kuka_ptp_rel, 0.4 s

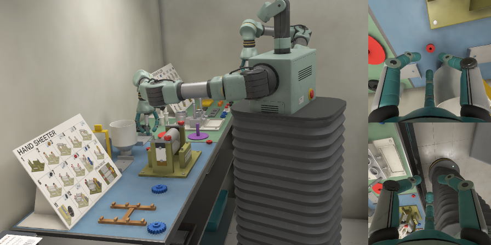R joints 133 72 -110 125 -111 124 27, 342 -358 270, 0 0 -100, -95 31 0, 40, tips 0 -28 146, 25 14 147, -24 14 146. L joints 84 21 -82 65 -135 113 135, 617 148 100, 0 0 -100, -63 78 0, 42, tips 0 29 146, 25 -15 147, -25 -15 146. Torso joints 388. Base. Camera -611 1556 669, 56 -78 -28, -82 -57 -7

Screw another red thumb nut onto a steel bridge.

R: GRIP(40.0)
L: PTP_REL {A1 -5.11, A2 -0.84, A3 0.34, A4 -2.13, A5 -1.13, A6 -5.02, A7 1.18}
